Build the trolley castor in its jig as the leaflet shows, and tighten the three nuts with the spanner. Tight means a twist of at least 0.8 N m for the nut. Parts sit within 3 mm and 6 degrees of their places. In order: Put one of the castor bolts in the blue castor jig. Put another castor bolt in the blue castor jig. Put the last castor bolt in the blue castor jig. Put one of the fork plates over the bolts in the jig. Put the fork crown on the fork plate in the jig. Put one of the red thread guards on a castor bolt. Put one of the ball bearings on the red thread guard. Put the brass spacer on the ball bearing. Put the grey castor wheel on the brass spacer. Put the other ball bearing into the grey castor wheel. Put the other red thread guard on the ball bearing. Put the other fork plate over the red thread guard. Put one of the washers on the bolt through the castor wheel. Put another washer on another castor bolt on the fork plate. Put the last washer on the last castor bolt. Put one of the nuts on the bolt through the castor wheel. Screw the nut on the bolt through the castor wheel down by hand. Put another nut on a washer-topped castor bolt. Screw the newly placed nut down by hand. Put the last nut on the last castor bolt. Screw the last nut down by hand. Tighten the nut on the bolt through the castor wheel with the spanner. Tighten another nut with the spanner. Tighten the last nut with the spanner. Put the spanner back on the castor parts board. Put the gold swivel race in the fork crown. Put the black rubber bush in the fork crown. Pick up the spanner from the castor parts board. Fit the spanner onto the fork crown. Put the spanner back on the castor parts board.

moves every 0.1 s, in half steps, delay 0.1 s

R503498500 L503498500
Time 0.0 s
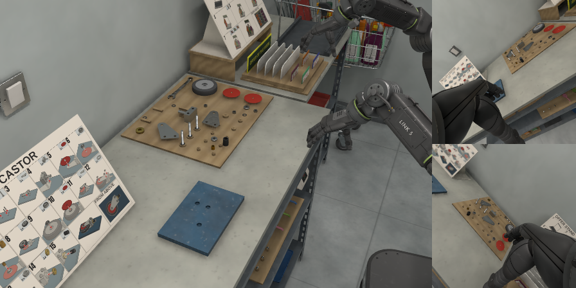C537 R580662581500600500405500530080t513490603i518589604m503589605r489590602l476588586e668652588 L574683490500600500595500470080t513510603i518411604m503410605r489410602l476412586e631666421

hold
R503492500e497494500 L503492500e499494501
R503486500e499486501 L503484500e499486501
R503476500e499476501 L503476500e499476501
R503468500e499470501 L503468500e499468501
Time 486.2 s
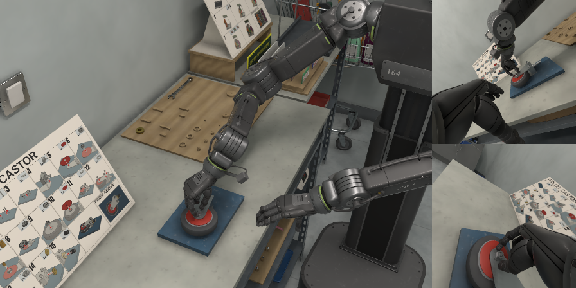C537 R488717462499600500410500456003t502528604i523549605m505538559r492534552l482534548e533667545 L537705441471596503595529490080t513510603i518411604m503410605r489410602l476412586e642645443

Rt511513498i494487496
Rt512513497i494486495
Rt513508498i496490496
hold
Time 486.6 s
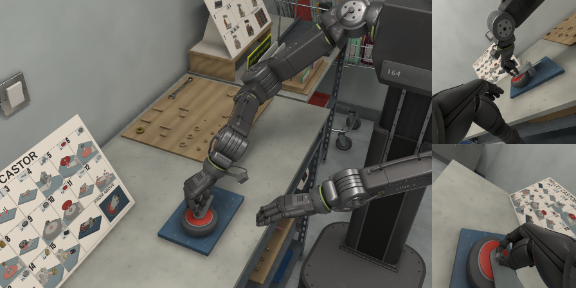C537 R488717462499600500410500456000t505532604i520546605m505538559r492534552l482534548e533667545 L537705441471596503595529490080t513510603i518411604m503410605r489410602l476412586e642645443

Rt512510497
Rt511512496i497488495
Rt510514495i497487494
Rt510515494i498486493
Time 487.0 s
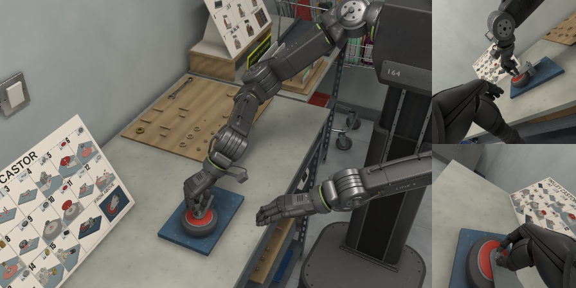C537 R488716462499600500410500456000t509529605i518548606m505538559r492534552l482534548e533667545 L537705441471596503595529490080t513510603i518411604m503410605r489410602l476412586e642645443

hold
Rt507517493
hold
Rt501498500i496502500
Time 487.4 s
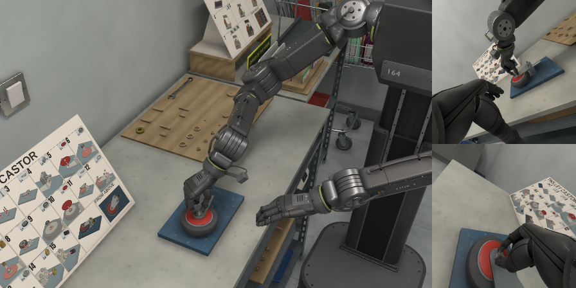C537 R488717462499600500410500456001t512529605i517549605m505538559r492534552l482534548e533667545 L537705441471596503595529490080t513510603i518411604m503410605r489410602l476412586e642645443

Rt501495500i496505500
Rt500495500
Rt496497500i503502500
Rt492501500i508499500
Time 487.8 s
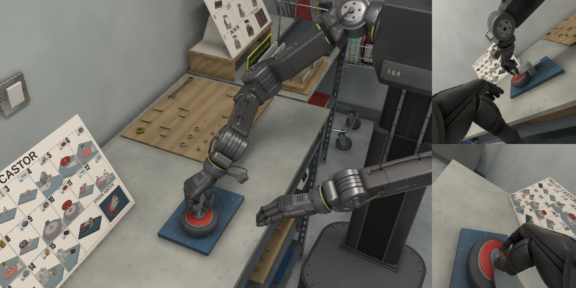C537 R488717462499600500410500456008t512525605i513553605m505538559r492534552l482534548e533667545 L537705441471596503595529490080t513510603i518411604m503410605r489410602l476412586e642645443

Rt490505500i510496500
Rt493506500i507494500
Rt500508499i501492498
Rt508512498i495488496
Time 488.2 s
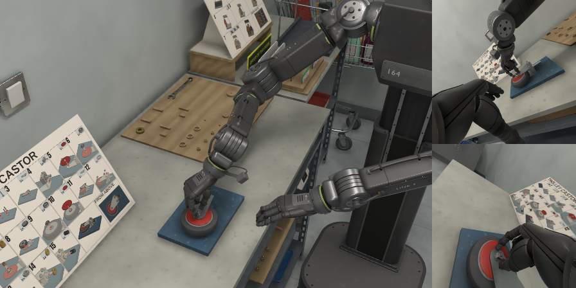C537 R488717462499600500410500456001t502529605i524548606m505538559r492534552l482534548e533667545 L537705441471596503595529490080t513510603i518411604m503410605r489410602l476412586e642645443

Rt512514497i493485494
Rt513508499i495490497
Rt513509498i497491496
Ri499490496
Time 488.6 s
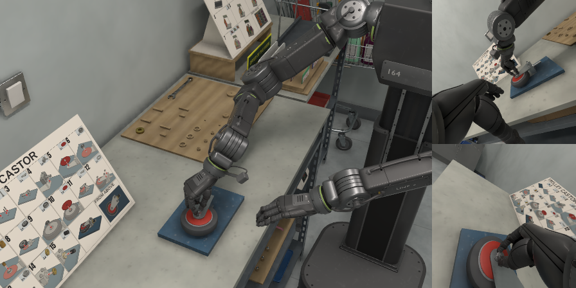C537 R488716462499600500410500456000t507530605i518547606m505538559r492534552l482534548e533667545 L537705441471596503595529490080t513510603i518411604m503410605r489410602l476412586e642645443

Rt510513496i499488495
Rt508514495i498486494
Rt508515494
Rt507516493i498485493
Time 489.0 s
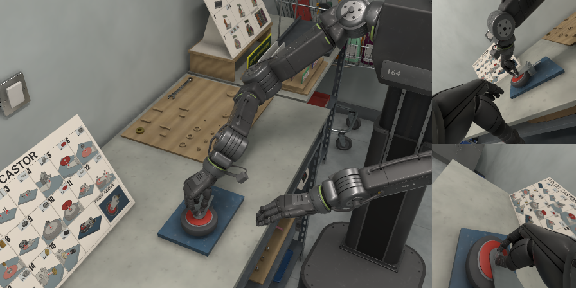C537 R488716462499600500410500456001t511529605i516549606m505538559r492534552l482534548e533667545 L537705441471596503595529489080t513510603i518411604m503410605r489410602l476412586e642645443

hold
hold
Rt498499500i500501500
Rt498496500i500504500
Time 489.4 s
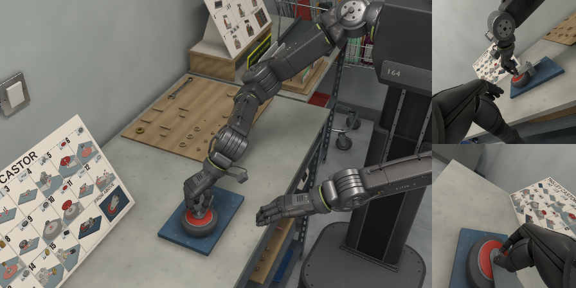C537 R488717462499600500410500456002t515529605i513549605m505538559r492534552l482534548e533667545 L537705441471596503595529490080t513510603i518411604m503410605r489410602l476412586e642645443

Rt498495500
Rt496497499i502502499
Rt492500500i506500500
Rt490504500i509497500
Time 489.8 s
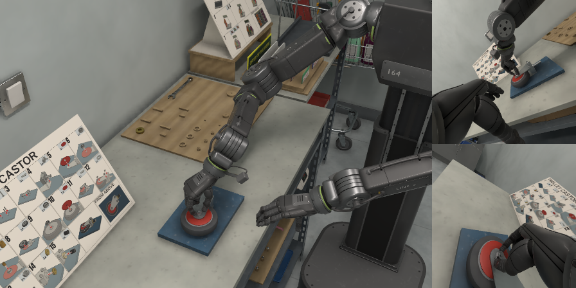C537 R488717462499600500410500456008t511524604i514553605m505538559r492534552l482534548e533667545 L537705441471596503595529490080t513510603i518411604m503410605r489410602l476412586e642645443

Rt491505500i509495500
Rt497507499i503493499
Rt505510499i497490498
Rt512514497i494486495
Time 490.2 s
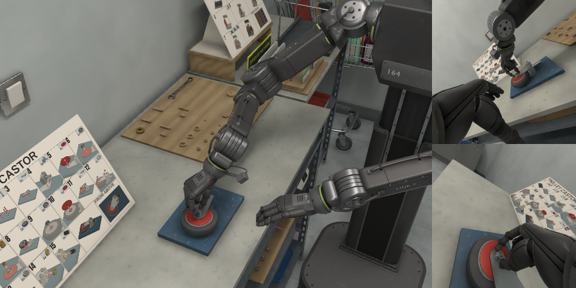C537 R488717462499600500410500456000t502530604i523546605m505538559r492534552l482534548e533667545 L537705441471596503595529490080t513510603i518411604m503410605r489410602l476412586e642645443

Rt514509498i495489496
hold
hold
Rt511511497
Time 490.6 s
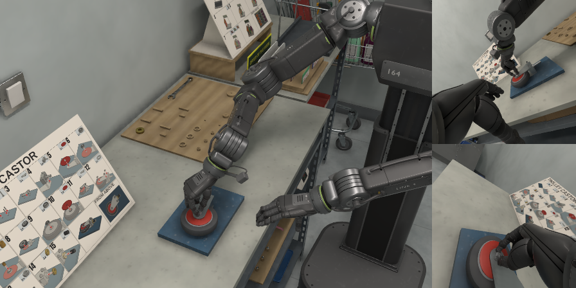C537 R488717462499600500410500456000t507531605i520546606m505538559r492534552l482534548e533667545 L537705441471596503595529490080t513510603i518411604m503410605r489410602l476412586e642645443

Rt510513496i496487494
Rt510514494i496486493
Rt510515494
hold
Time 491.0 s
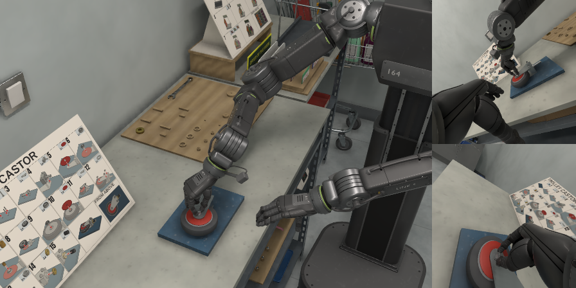C537 R488717462499600500410500456001t510529605i515548606m505538559r492534552l482534548e533667545 L537705441471596503595529490080t513510603i518411604m503410605r489410602l476412586e642645443

Rt507517493i501485494
Rt500500499i499500500
Rt499498499i500503500
Rt499496500i500504500
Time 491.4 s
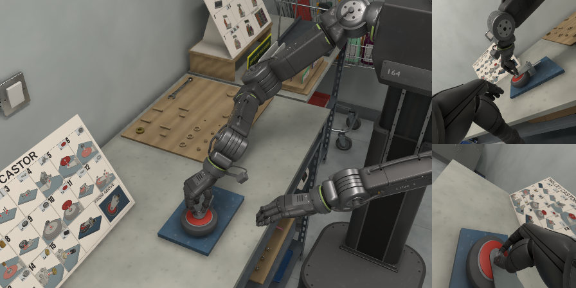C537 R488717462499600500410500456004t514527605i513550606m505538559r492534552l482534548e533667545 L537705441471596503595529490080t513510603i518411604m503410605r489410602l476412586e642645443

Rt498497500
Rt494498500i504501500
Rt490502500i508498500
Rt490505500i510496500
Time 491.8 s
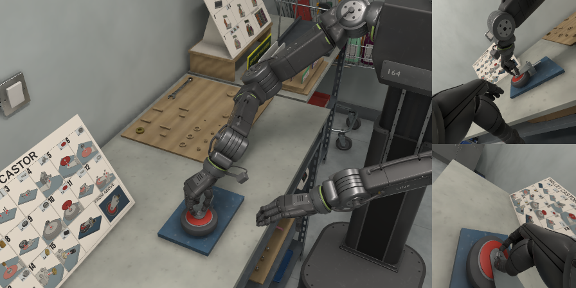C537 R488717462499600500410500456008t509524605i516553606m505538559r492534552l482534548e533667545 L537705441471596503595529490080t513510603i518411604m503410605r489410602l476412586e642645443

Rt494506500i506494499
Rt502509499i499491498
Rt510513498i495487496
Rt512514497i494486495
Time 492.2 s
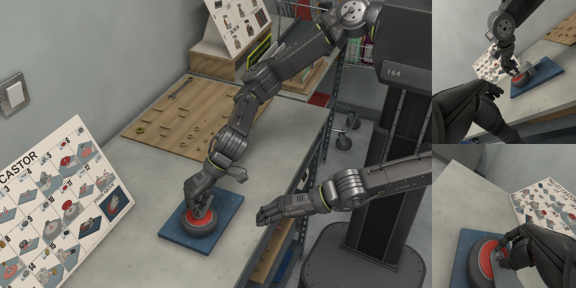C537 R488717462499600500410500456000t504532604i522545605m505538559r492534552l482534548e533667545 L537705441471596503595529490080t513510603i518411604m503410605r489410602l476412586e642645443

Rt513508498i496490496
Ri496490496
Rt512510497i496489495
Rt511512496i496488494
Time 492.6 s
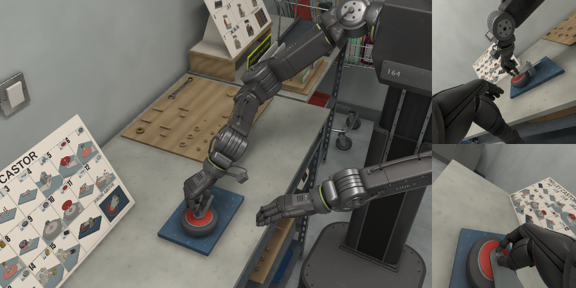C537 R488717462499600500410500456000t507531605i520546606m505538559r492534552l482534548e533667545 L537705441471596503595529490080t513510603i518411604m503410605r489410602l476412586e642645443

Rt510514495
Rt509515494
Ri499485493
Rt508516493
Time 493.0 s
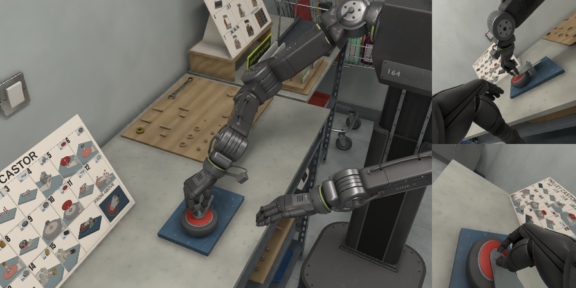C537 R488717462499600500410500456001t509529605i517548606m505538559r492534552l482534548e533667545 L537705441471596503595529490080t513510603i518411604m503410605r489410602l476412586e642645443

hold
Rt503499500i498502500
R504498502t502495500i498505500
hold
